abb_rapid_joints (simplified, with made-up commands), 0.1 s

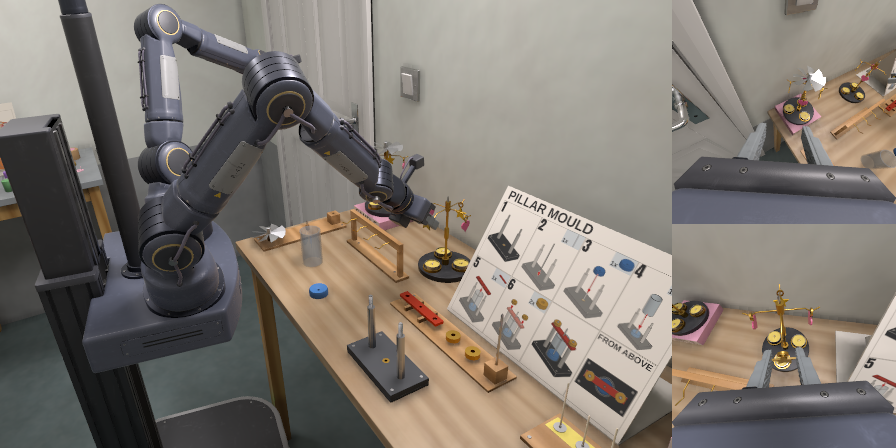R joints 2 37 6 104 24 -3 124, 611 -126 164, 67 31 -68, 42 -91 0, 32. L joints 32 8 -1 97 38 45 94, 508 395 308, 68 -32 -66, -43 -90 0, 50. Torso joints 534. Camera 123 -1080 699, 24 86 -45, 95 -30 -6
T_ROB_R: MoveAbsJ [1.7,37.1,5.6,103.8,24.1,-3.0,124.5], v10, fine, tool0;
T_ROB_R: g_MoveTo 32.2;
T_ROB_L: MoveAbsJ [32.0,8.4,-0.9,96.9,37.6,45.3,93.8], v10, fine, tool0;
T_ROB_L: g_MoveTo 50.0;
Set_torso [533.9];

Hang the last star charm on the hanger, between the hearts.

T_ROB_R: MoveAbsJ [1.8,37.4,5.7,103.7,24.0,-3.3,124.4], v20, fine, tool0;
T_ROB_R: g_MoveTo 29.3;
